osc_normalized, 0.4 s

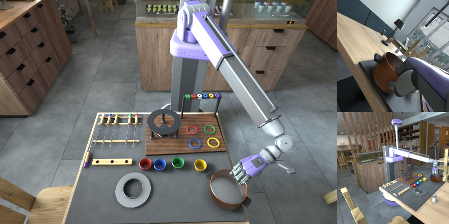R 791 314 74, 16 -23 -96, 56 -78 29, 0, tips 15 45 120, 21 59 122, 5 58 123, -13 63 120, -27 84 106. Base. Camera 1182 55 841, -68 -11 -72, -19 98 3

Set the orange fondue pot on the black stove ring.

[-0.240, -0.332, 0.345, 0.008, 0.006, -0.167, 1.00, 0.000, 0.000, 0.000, 0.002, -0.006, -0.005, -0.002, 0.006, 0.002, 0.000, 0.000, 0.000, 0.007, -0.014, 0.004, 0.000, 0.000, 0.000]
